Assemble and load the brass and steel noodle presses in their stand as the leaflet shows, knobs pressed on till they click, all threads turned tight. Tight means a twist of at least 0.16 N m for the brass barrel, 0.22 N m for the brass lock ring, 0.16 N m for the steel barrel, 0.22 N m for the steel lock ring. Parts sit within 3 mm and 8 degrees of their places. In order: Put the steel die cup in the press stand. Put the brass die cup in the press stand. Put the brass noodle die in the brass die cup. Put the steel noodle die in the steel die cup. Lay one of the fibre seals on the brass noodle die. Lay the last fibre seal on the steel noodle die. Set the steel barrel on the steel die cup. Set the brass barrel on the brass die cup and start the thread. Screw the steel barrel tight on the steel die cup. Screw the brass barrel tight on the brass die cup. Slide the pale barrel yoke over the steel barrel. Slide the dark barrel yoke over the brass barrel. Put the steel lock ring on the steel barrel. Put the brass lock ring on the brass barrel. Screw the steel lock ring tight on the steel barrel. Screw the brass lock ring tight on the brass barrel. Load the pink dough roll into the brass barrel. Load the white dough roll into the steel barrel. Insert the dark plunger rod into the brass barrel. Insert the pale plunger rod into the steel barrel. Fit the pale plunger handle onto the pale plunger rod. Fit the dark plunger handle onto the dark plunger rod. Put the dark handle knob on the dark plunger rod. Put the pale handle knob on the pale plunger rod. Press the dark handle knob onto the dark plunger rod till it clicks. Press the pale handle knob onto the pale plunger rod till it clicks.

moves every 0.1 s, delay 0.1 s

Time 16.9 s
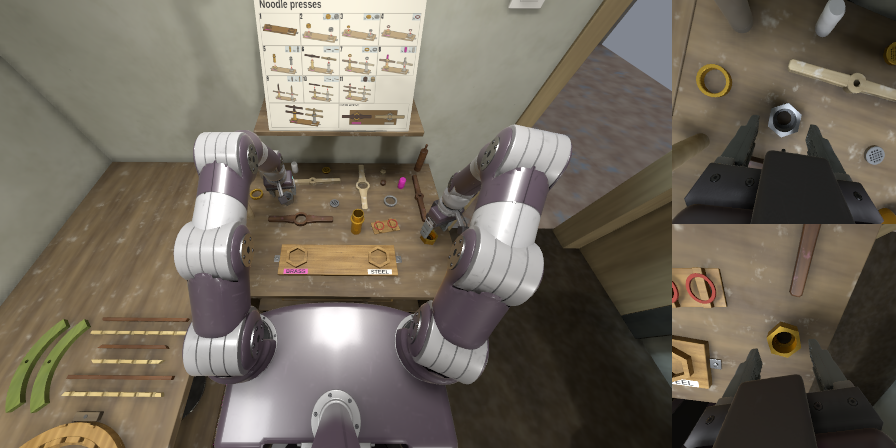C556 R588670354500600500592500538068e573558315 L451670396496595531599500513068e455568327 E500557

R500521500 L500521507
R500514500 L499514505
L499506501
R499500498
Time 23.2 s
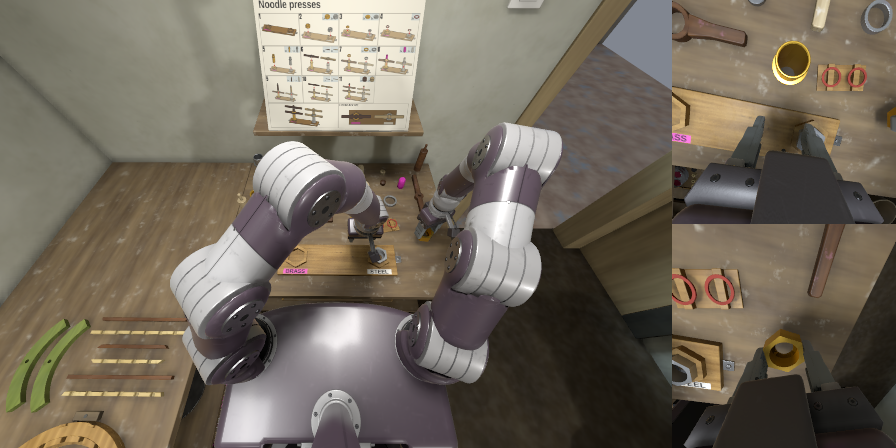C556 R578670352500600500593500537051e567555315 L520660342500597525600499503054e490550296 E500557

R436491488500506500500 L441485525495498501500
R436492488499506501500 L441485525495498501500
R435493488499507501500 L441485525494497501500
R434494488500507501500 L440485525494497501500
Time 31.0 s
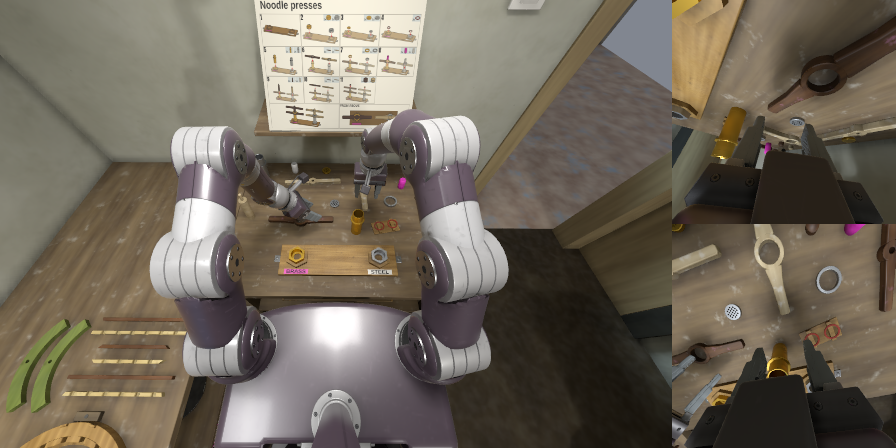C556 R528649376500600509600500494054e540554315 L483666373549580534442501581054e455559318 E500557

L491492556508464494500
L493492560509472495500e510519510
L498492565510482495500e508524518
L503492567510491496500e505528525
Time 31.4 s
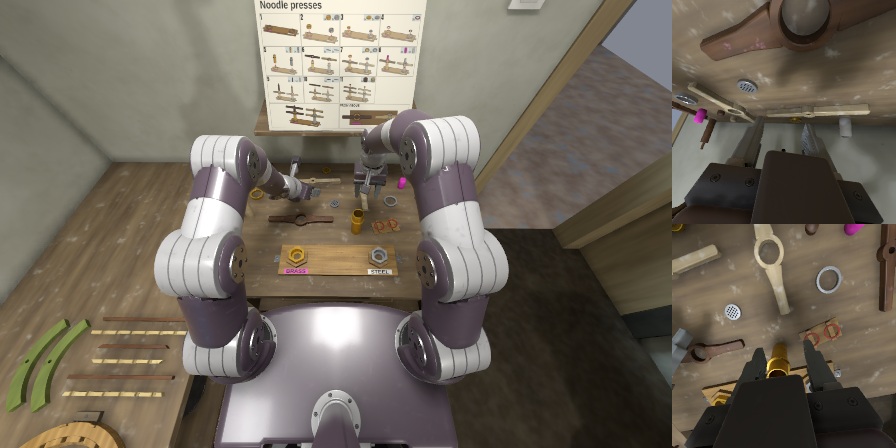C556 R528648376500600509600500494054e540553315 L479662398533571562411501547054e459564320 E500557

L508493567509497497500
L513497565507499498500
L515503557505500498500
L515509546504500499500
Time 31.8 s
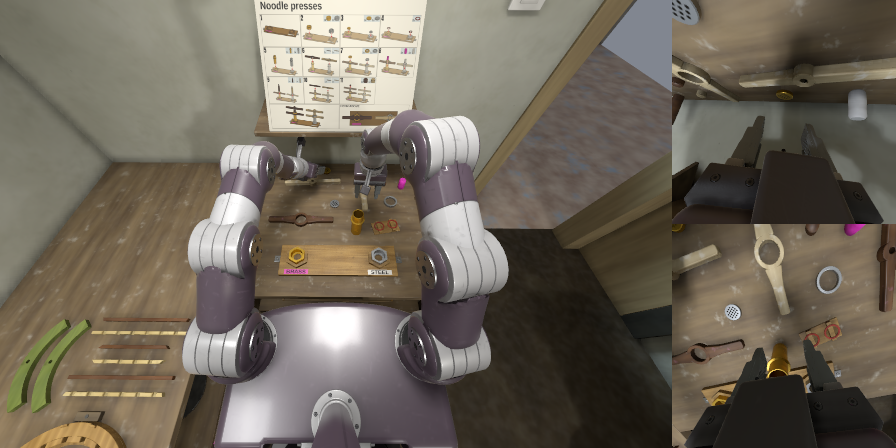C557 R528649376501600509600500494054e540554315 L483662426533563570410500543054e461578331 E500557

L512517528
L508524508
L506524499501500500500
L506519500
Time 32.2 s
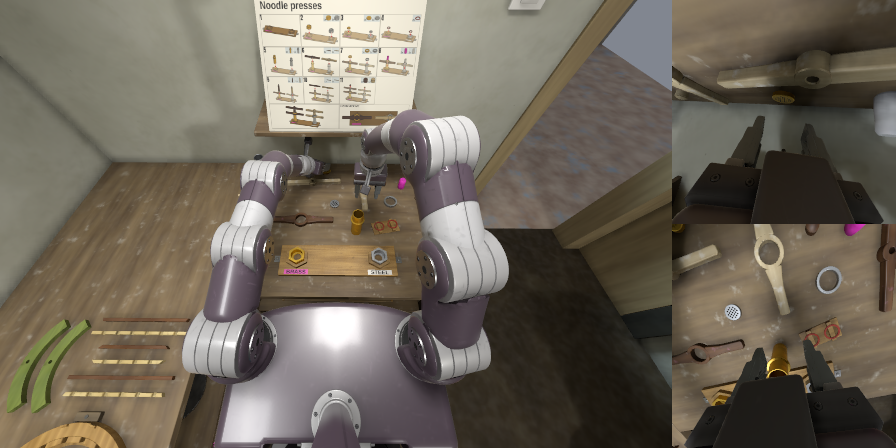C557 R528649376500600509600500494054e540554315 L487671435534562571410500543054e463594337 E500557

L505512502
L502504502
hold
L500499498
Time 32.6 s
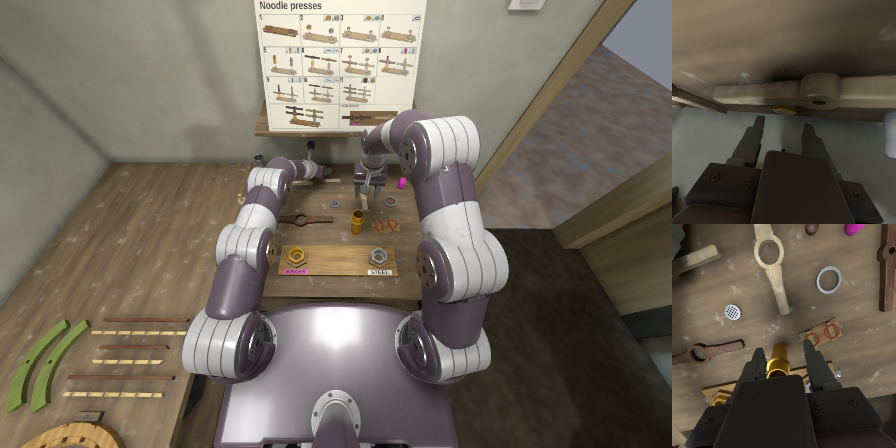C557 R528649376500600509600500494054e540554315 L489675436534562571410500543054e464600338 E500557

L500499498
hold
hold
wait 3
R499499499 L499499497
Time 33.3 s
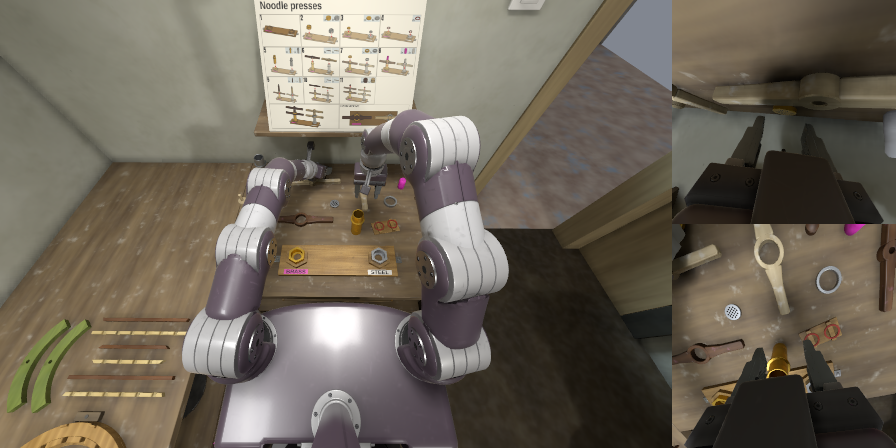C557 R528649376500600509600500494054e540554315 L489675436534562571410500543054e464600338 E500557

hold
hold
hold
L504505506500501500500
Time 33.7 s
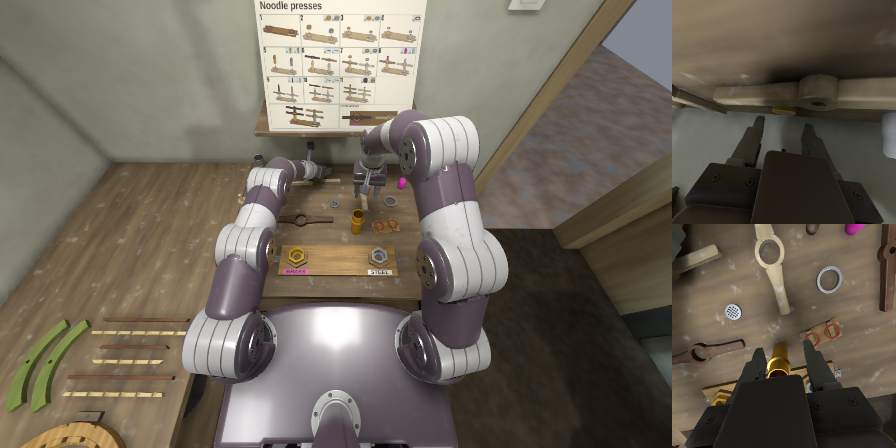C557 R528649376500600509600500494054e540554315 L488675436534562571410500543054e464600338 E500557

L508511513
L508512512
L505507508
L502502503
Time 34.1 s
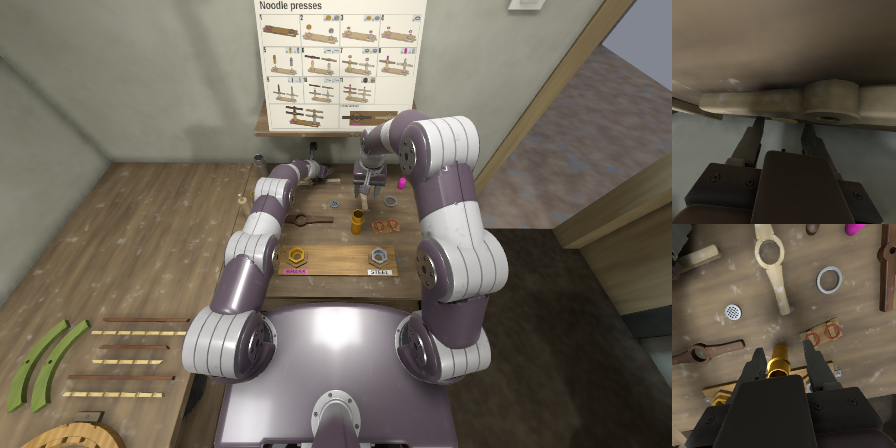C557 R528649376500600509600500494054e540554315 L491680440534562570410500544054e465609339 E500557

L501500500
hold
hold
hold
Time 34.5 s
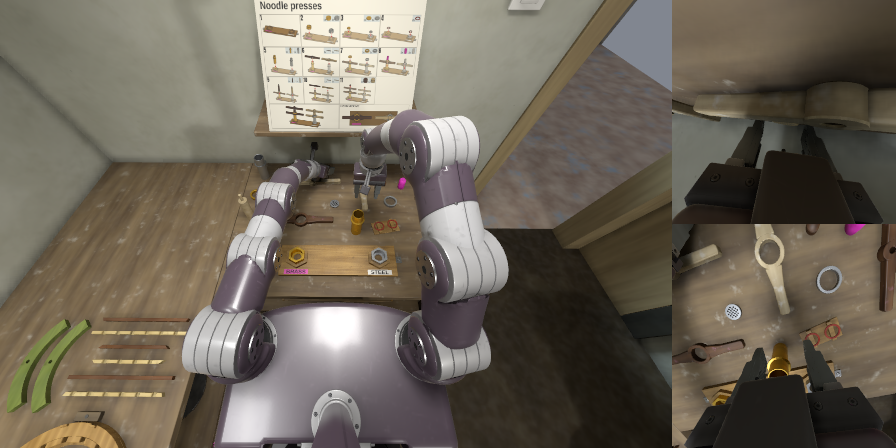C557 R528649376500600509600500494054e540554315 L491680442534562571410500544054e465613339 E500557

L500498498500500500473
hold
hold
hold
hold
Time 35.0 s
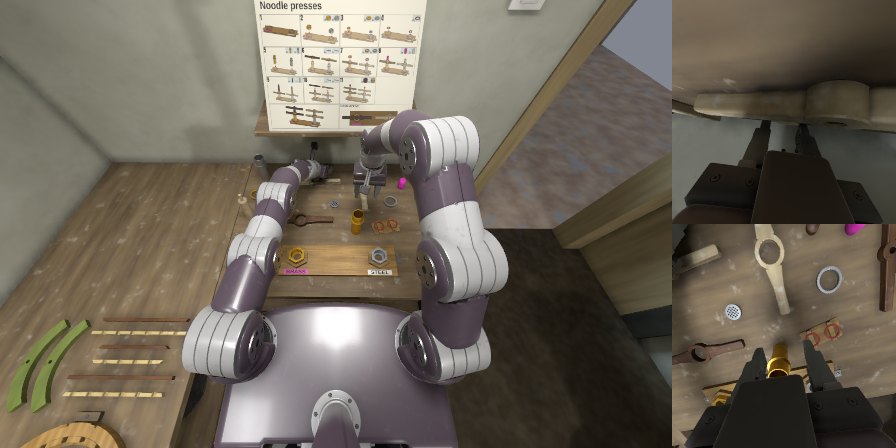C557 R528649376500600509600500494054e540554315 L491680442534562571410500544037e466613339 E500557

hold
L500487496
L501477491499500501500
L506474473496500502500
L509479453492500504500
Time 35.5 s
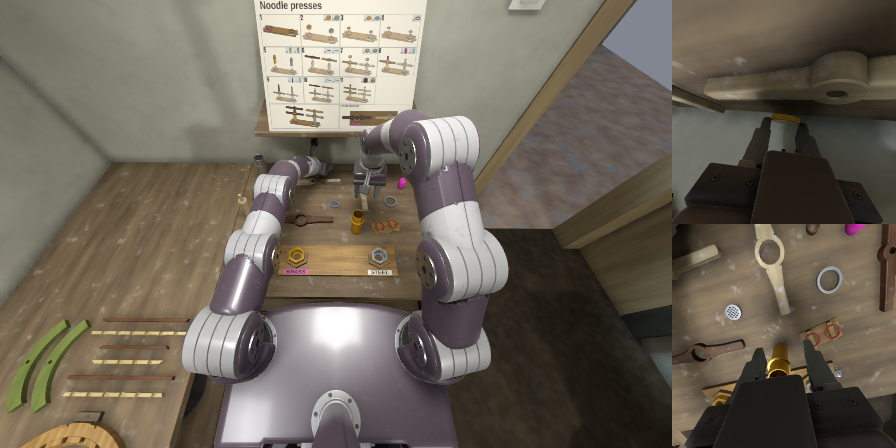C557 R528649376500600509600500494054e540554315 L492674439534563570410500543037e466606339 E500557

L507486437488500506500
L502491428485501508500
L489491427484503508500
L476487430484506508500
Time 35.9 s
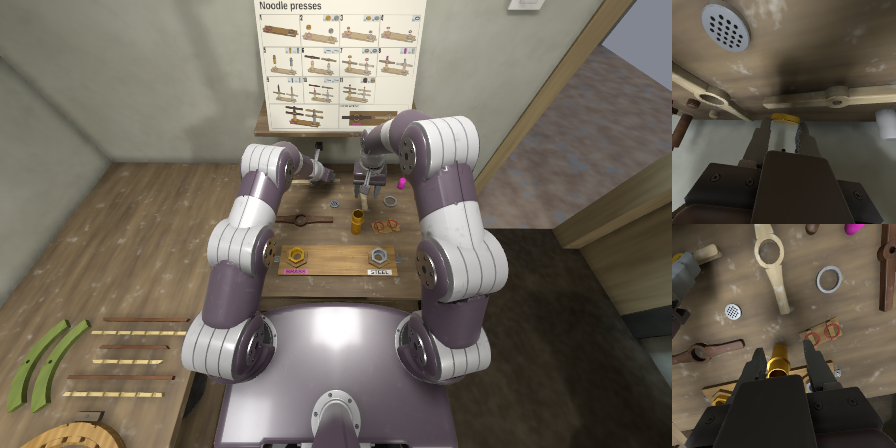C557 R528649376500600508600500494054e540554315 L494668415528576559410499544037e470579333 E500557

L466483435485510508500
L460482440486514507500
L456480444489516506500
L454479448492517505500
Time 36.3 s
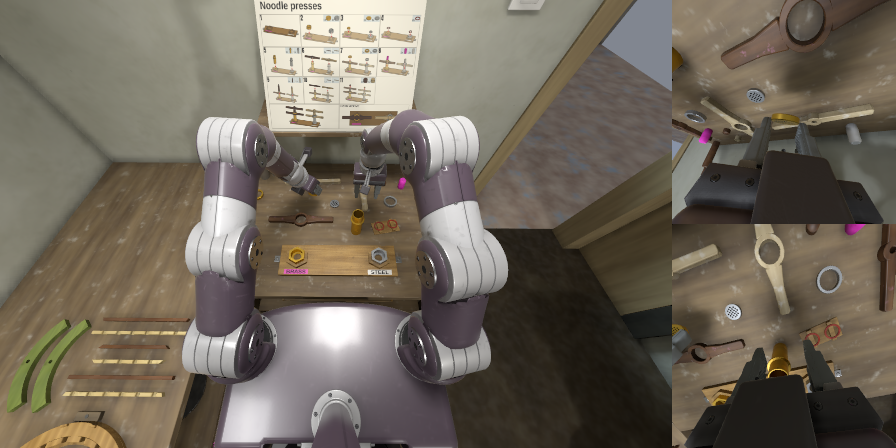C557 R528649376500600509600500494054e540554315 L480660390527588539418500558037e463559323 E500557

L455478451496518503500
L455477451499519500500
L458476451501520497500
L461476450503520494500
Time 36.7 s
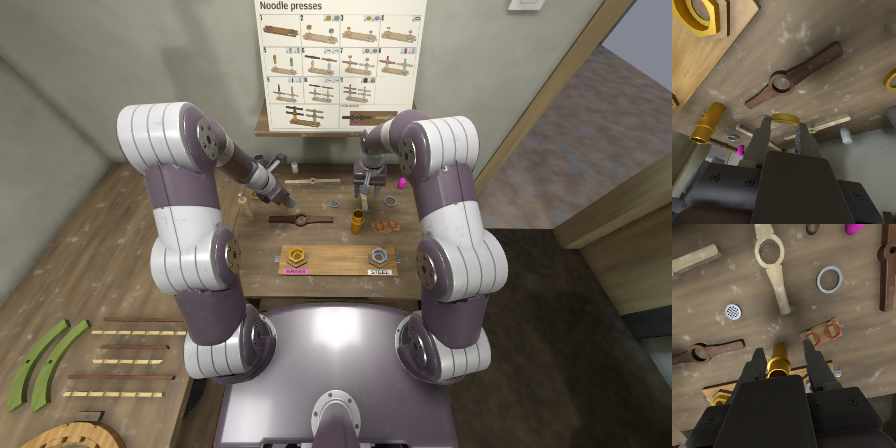C557 R528649376500600509600500494054e540554315 L461650369534589529436499577037e450546310 E500557

L469479446504519491500
L481482445505518489500
L503490450505517488500
L525502457504516487500
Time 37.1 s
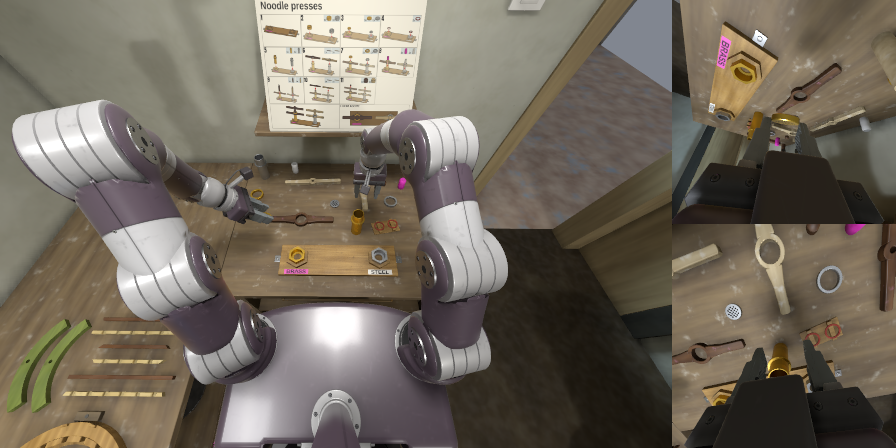C556 R528649376501600509600500494054e540554315 L451642347553581525459499591037e440540297 E500557

L539519464503516486500
L542533470503516485500
L533543479502514487500
L519545486502512490500
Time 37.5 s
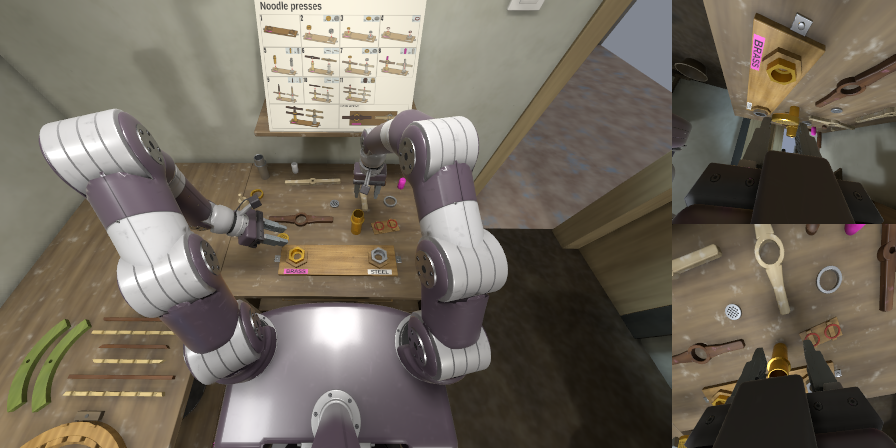C556 R528649376500600509600500494054e540554316 L466652334572568514481500598037e435546303 E500557

L509537492501508494500
Re500502501 L504526495500504497500e489528522
L501512497
hold
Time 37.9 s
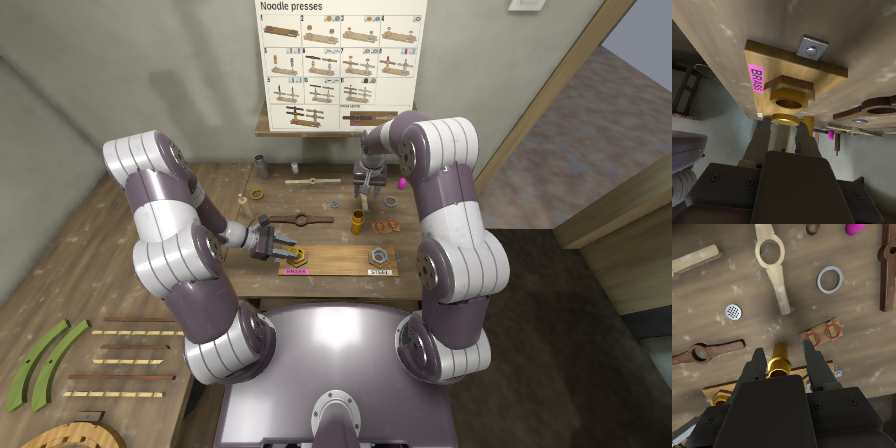C557 R528649376501600509600500494054e540554315 L470667331579561506491501600037e429563317 E500557

L501500499
hold
hold
L500499499
hold
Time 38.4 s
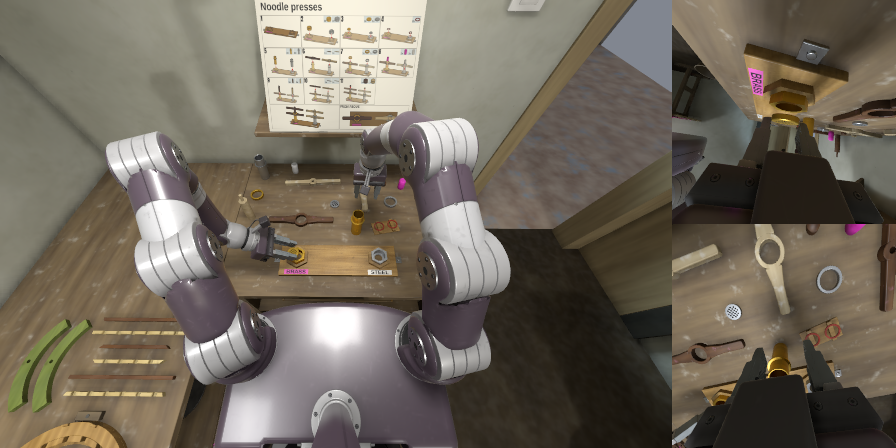C556 R528649376501600509600500494054e540555315 L470667331578562507491500600037e429564318 E500557

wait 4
L501499500
hold
hold
hold
L505505501
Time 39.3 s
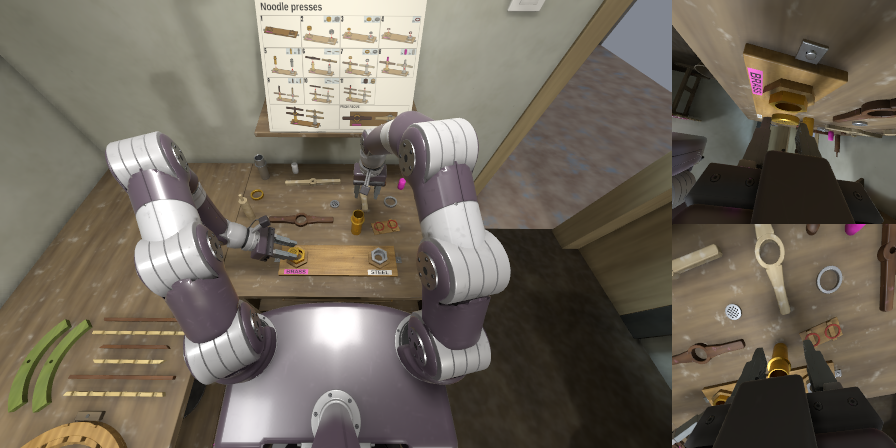C556 R528649376501600509600500494054e540555315 L470667332578562507491500600037e429564318 E500557

L509510502
L507509501
L503506499
L500503499
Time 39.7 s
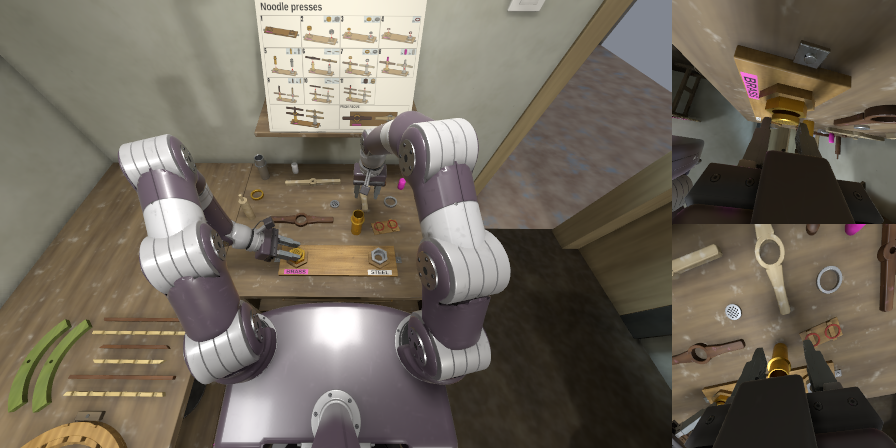C557 R528649376501600509600500494054e540555315 L472671332579562507491501600037e430567320 E500557

L500501499501500500514
hold
hold
hold
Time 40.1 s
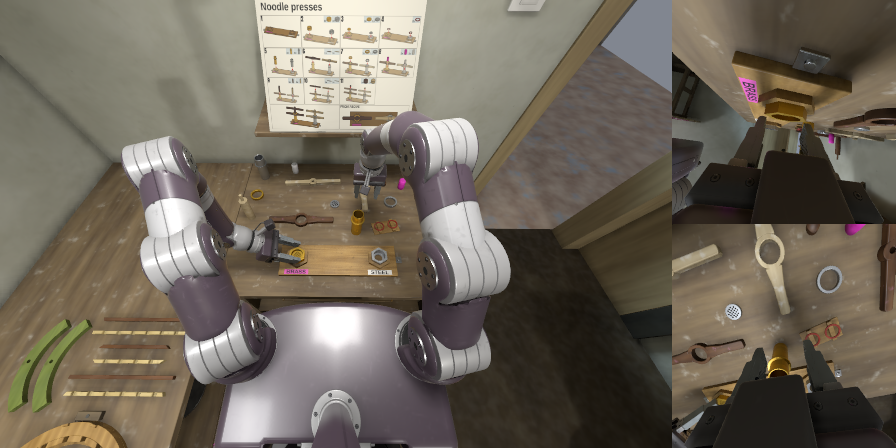C556 R528649376501600509600500494054e540555315 L472672332579561507491500600051e430568321 E500557

hold
hold
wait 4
R497491501
R491487505501498500500
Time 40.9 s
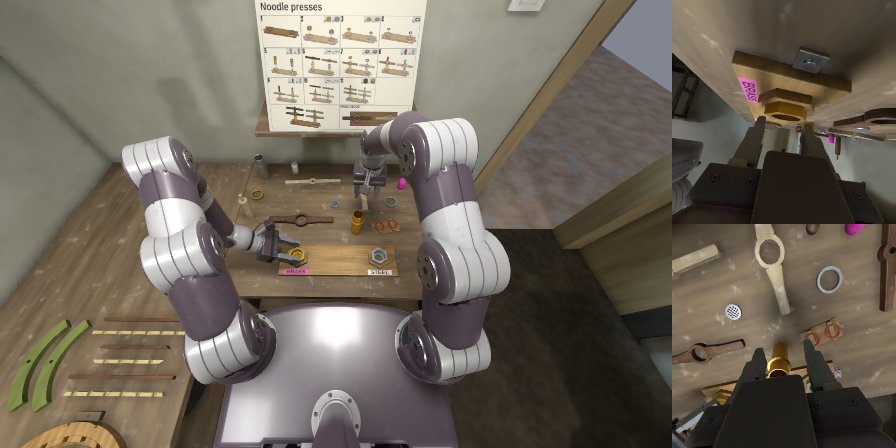C556 R528649376501600509600500494054e540555315 L472672332579561507491500600051e429568321 E500557

R477498512502496500500
R464515519503495500500
R456530525504494500500
R455539526504492500500
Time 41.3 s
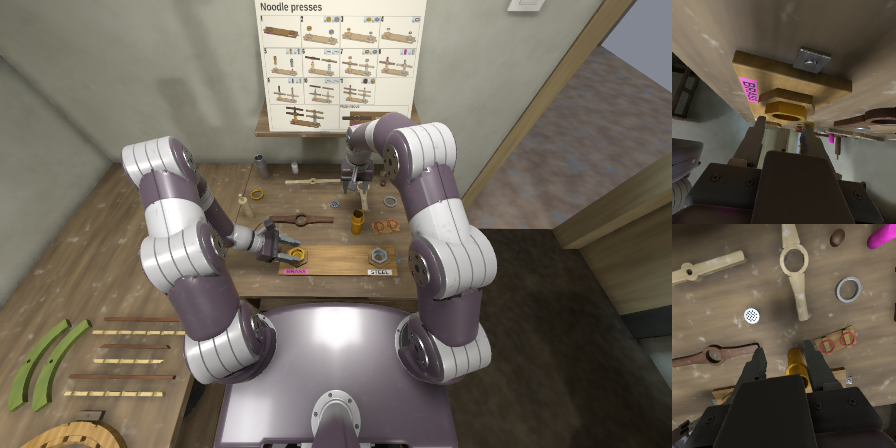C556 R516651383500599511600500499054e535558318 L472672332579561507491500600051e430568321 E500557

R461543523505492501500
R471543518505494501500
R484535511503496501500
R494525506
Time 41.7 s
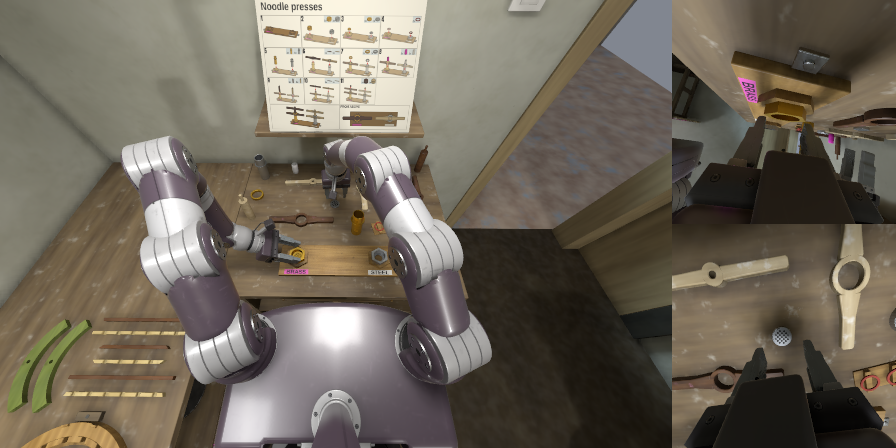C557 R501669392499599516600499509054e525576326 L472672332579561507491500600051e430568321 E500557

R499513502
hold
hold
hold
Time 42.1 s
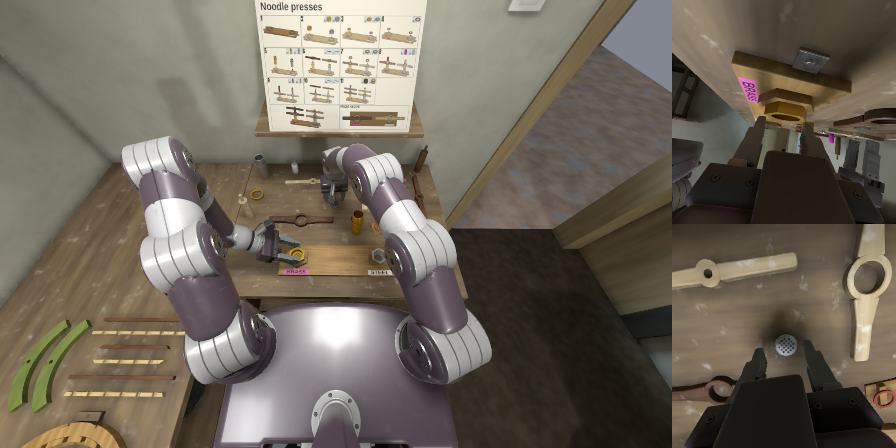C557 R500674393498599517599500510054e524582329 L472672332579561507491500600051e430568321 E500557

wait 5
R501499500
hold
hold
hold
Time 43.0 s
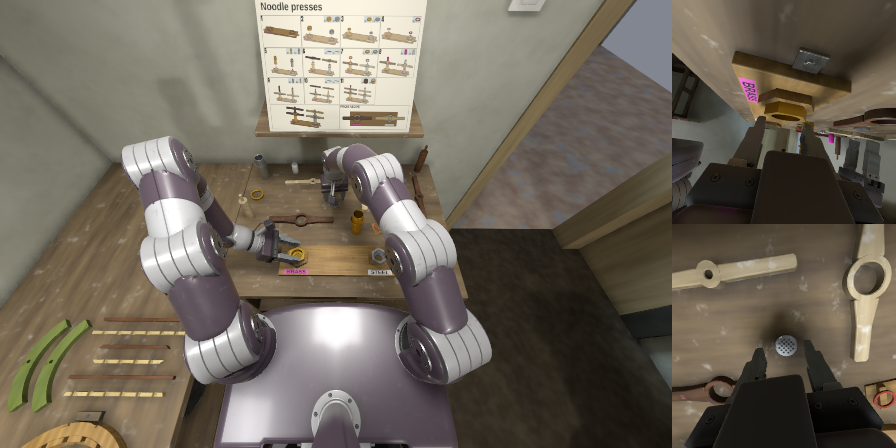C557 R500674393498599517599500510054e524582329 L472672332579561507491500600051e430568321 E500557

R503510500
R504520502
R503520502
R501512502
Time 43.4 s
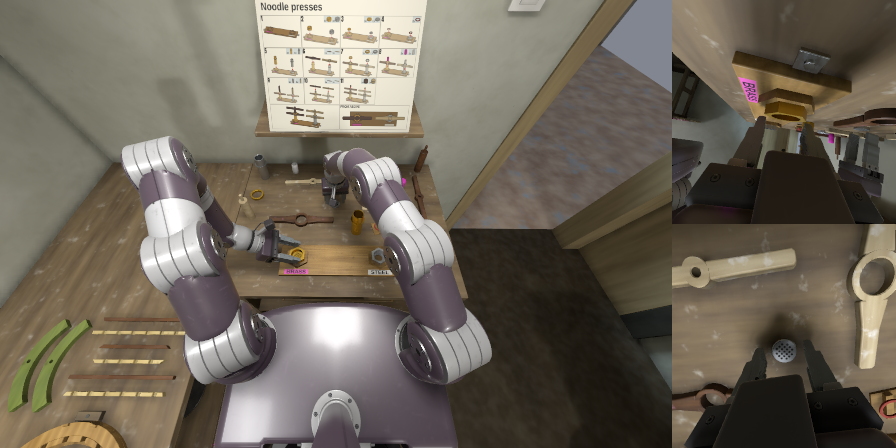C556 R501679394498599517599500510054e524586330 L472672332579561507491500600051e430568321 E500557

R501505500
R501501499
hold
hold
R500499499501500500473
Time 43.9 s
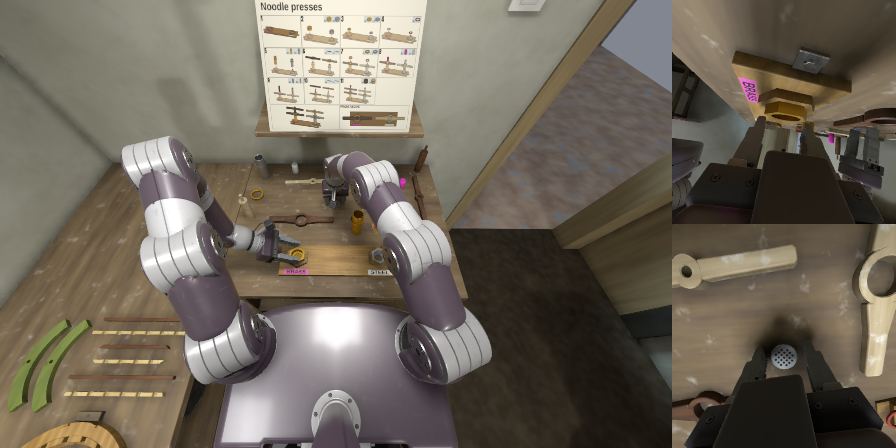C556 R501682394498599517599500510054e524589331 L472672332579561507491500600051e430568321 E500557

hold
R501499499500500500500
hold
hold
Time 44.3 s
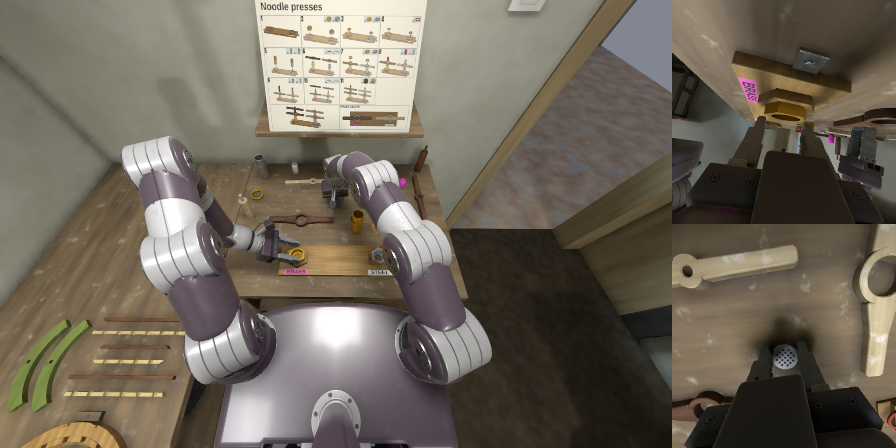C557 R501682394498598517599500510037e524588331 L472672332579561507491500600051e430568321 E500557

hold
R502487498500501500500 L500490500499497504500
R503473495500503500500 L499480500499493509500
R509459485500508500500 L498473500497487517500
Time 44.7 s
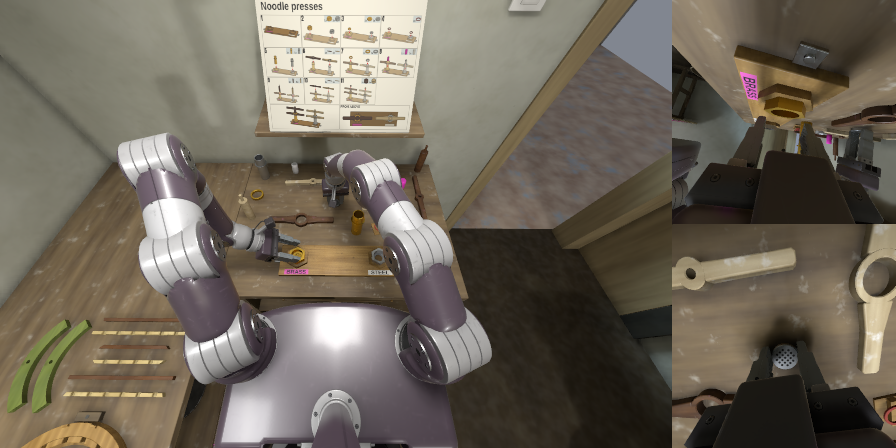C557 R501680394499598517600500510037e524587330 L472670332577563508489500599051e431565319 E500557

R516450476500512500500 L496470500495481524494
R521446469500516500500 L495468499492478527500
R523448465499518500500 L494468499489478526500e544455446
R522456465499518500500 L495472500489481522500e534470455
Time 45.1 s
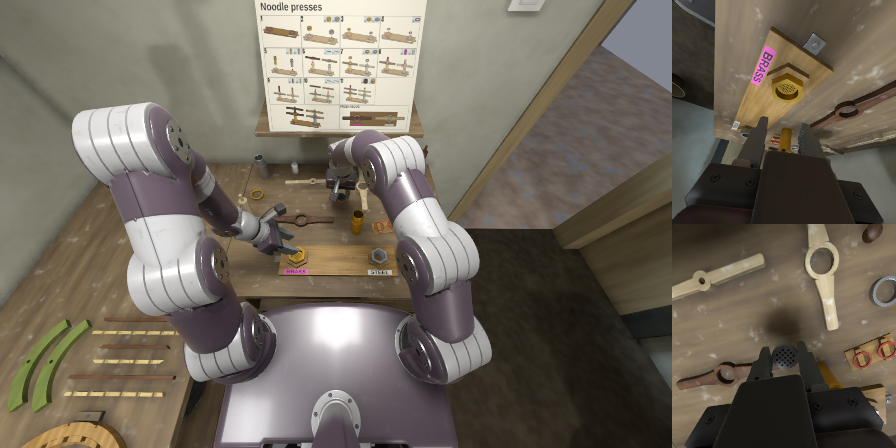C556 R508658384501598519600501490037e528567322 L469657333546587519461501592045e445543304 E500557

R522465466499517499500 L496477501491484518500e523482467
R523472464498516499500 L497482500492487514500
R528477456498518499500 L497486500492488512500
R533485448499520500500 L497493499493490511500
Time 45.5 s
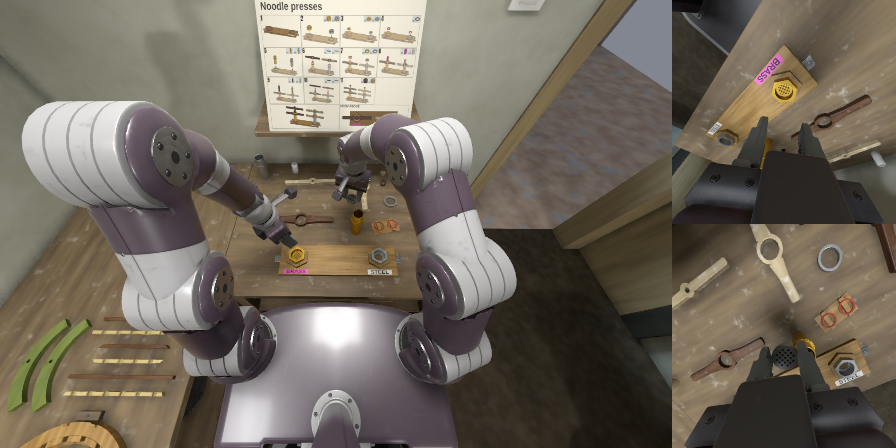C556 R518644369505598517594501466037e534550308 L468647333520597513441501581045e456533288 E500557

R535499444499521500500 L497503498494492509500
R535513444499521499500 L498509498495493507500
R532529449499520499500e508496487 L499507499
R527539456499519499500e504503501 Le501502502
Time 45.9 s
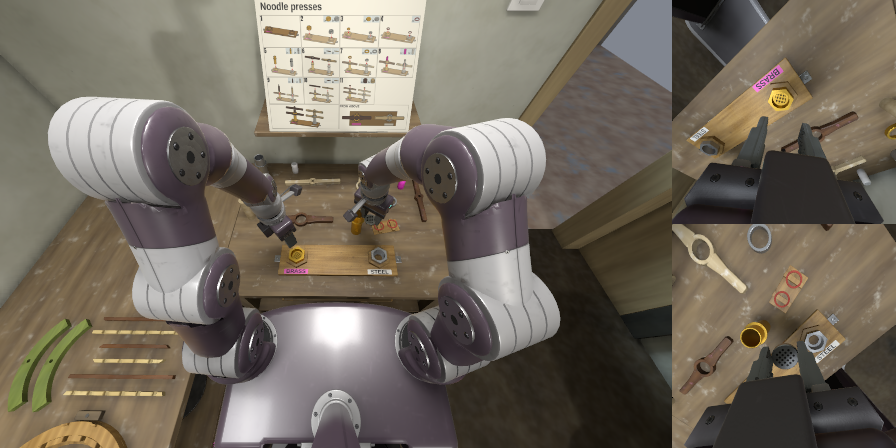C556 R531645349510598515582501442037e541541294 L466648333507599507433500574045e459534290 E500557

R521543465499516500500
R514540475500512500500
R507530486500507500500
R503521493500504500500
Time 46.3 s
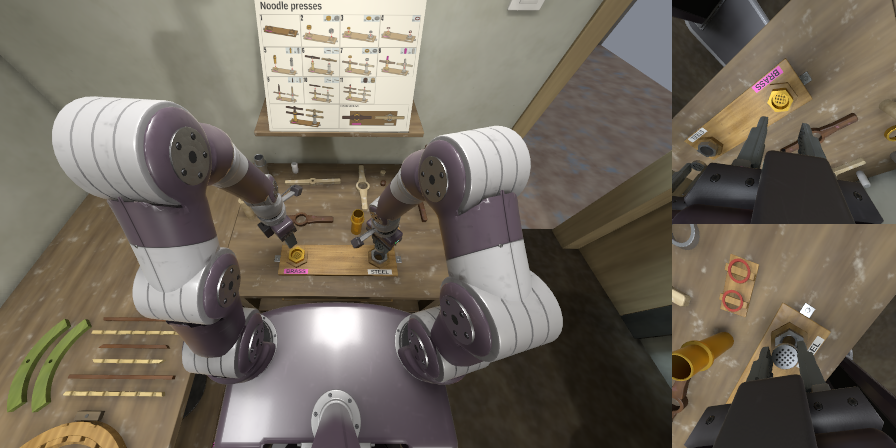C556 R541664334513598511565500424037e541545296 L466649333507600506432500573045e460534290 E500557

R501510498
R500502499
hold
hold
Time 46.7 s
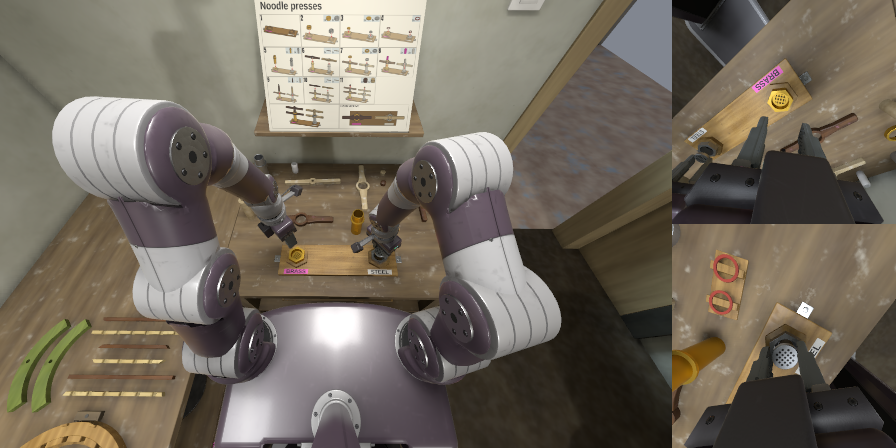C556 R541668333513598511563500423037e541549299 L466649333507600506432500573045e460534290 E500557

hold
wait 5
R499499500
hold
R500499499
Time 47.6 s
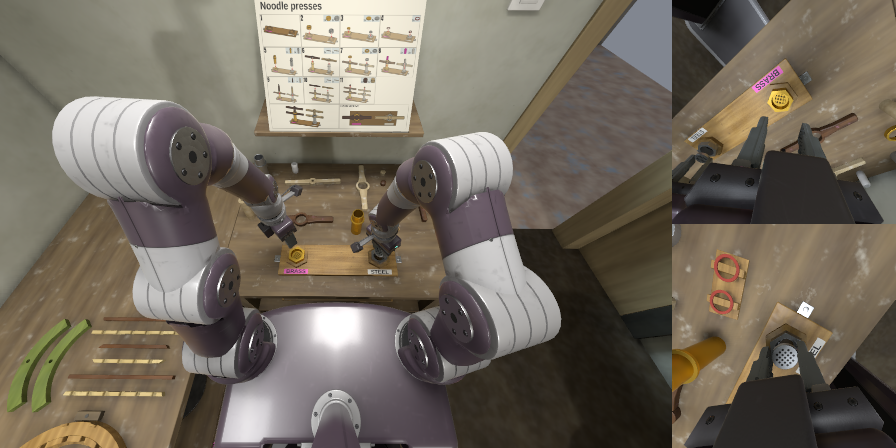C556 R541668333513598511563500423037e541549299 L466649333507600506432500573045e460534290 E500557

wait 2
R500504498
R500511497
R500512498
R500508498
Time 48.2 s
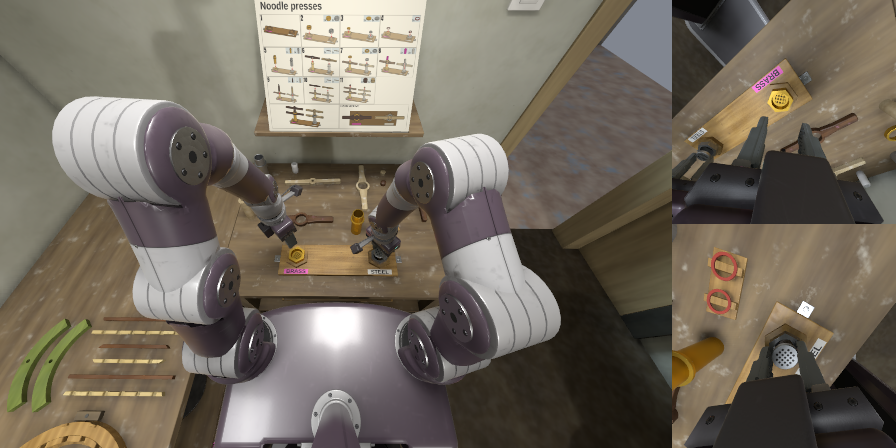C556 R541670333513598511563500423037e540551300 L466649333507600506432500573045e460534290 E500557

R500503499
R500501499500500500514
hold
hold
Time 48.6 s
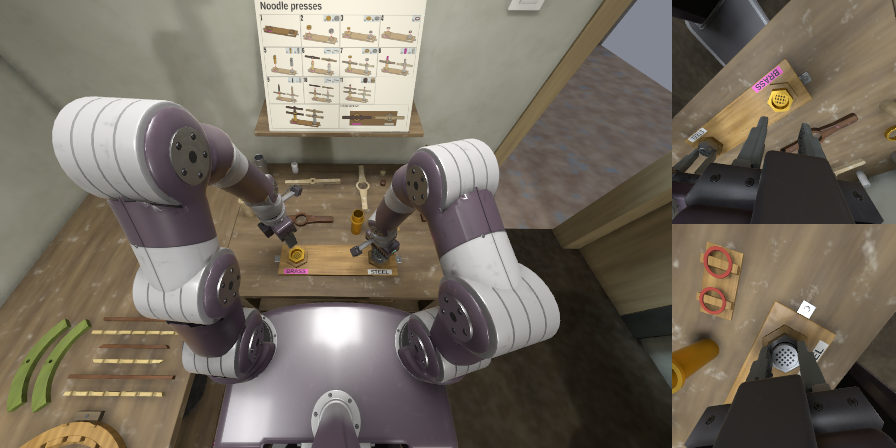C556 R541673333513598511563500423038e540553301 L466649333507600506432500573045e460534290 E500557

hold
hold
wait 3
R502489499500502500500 L505491501500501500500
R505477499500504500500 L513483504500503500500
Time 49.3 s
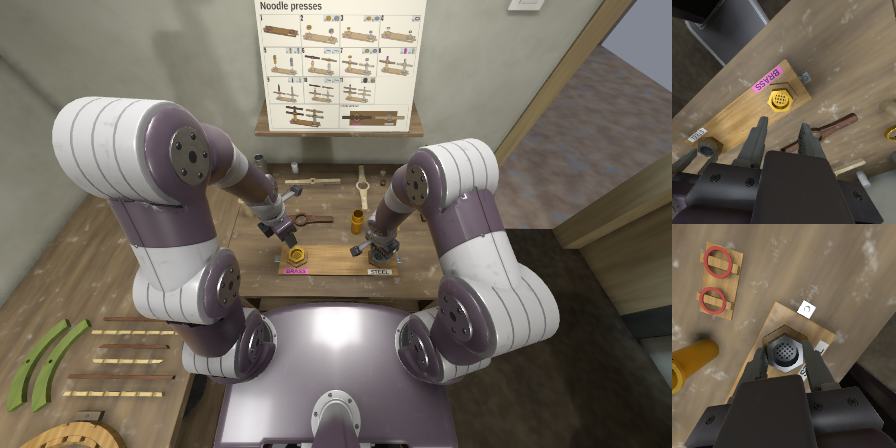C556 R541673333514599511563500423051e540553301 L466649333507600506432500573045e460534290 E500557

R516466499500508500500 L529482512500507500500
R527460499500512500494 L545487518501510499500
R537460499500515500500 L556493523501512498500
R541464498500516500500 L559497525501513498500
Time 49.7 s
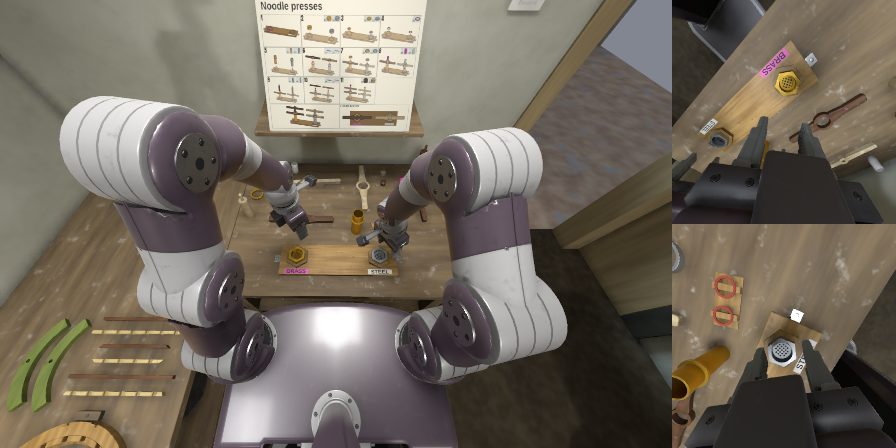C556 R547660333514599510554500416045e545543295 L478642338507600506439499579045e464534289 E500557

R538471498499514499500 L560500525501514498500
R532480499499510499500 L559502524501515497500
R522493499500507499500 L559505524501515496500
R513503499500504499500 L558508524501515496500
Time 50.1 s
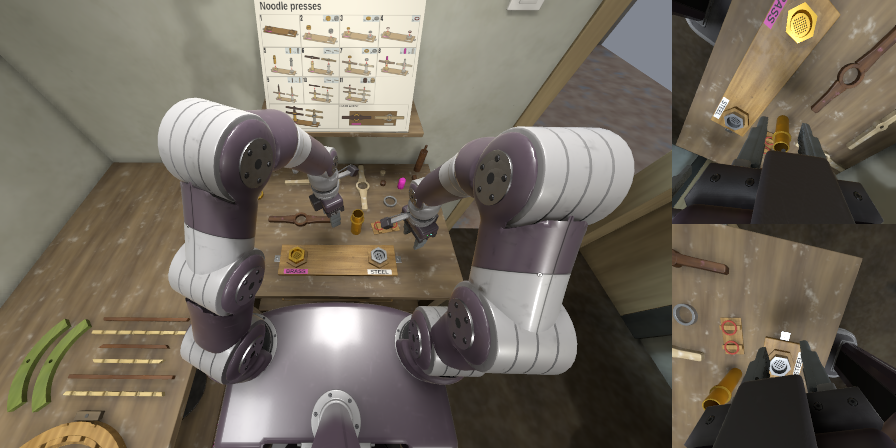C556 R561649333515599507539501408045e552537286 L499642348509599505453500589045e475540298 E500557

R506504499499502499500 L557514523501515497500
L555521522501515497500
L551531519501515497500
L543539515501513497500
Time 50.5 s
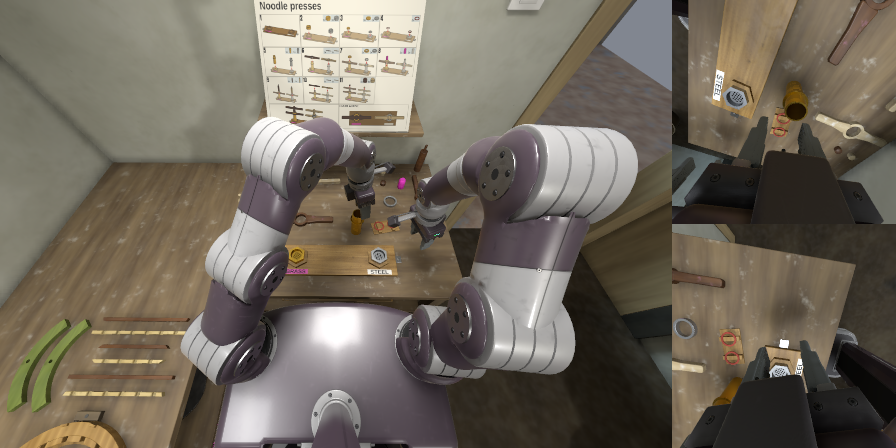C556 R566649333516599505533500406045e553538287 L527648359513599503477501597045e488553309 E500557

L532544509501511497500
L521543505501508497500
L511534502501505498500
L504523500501502498500
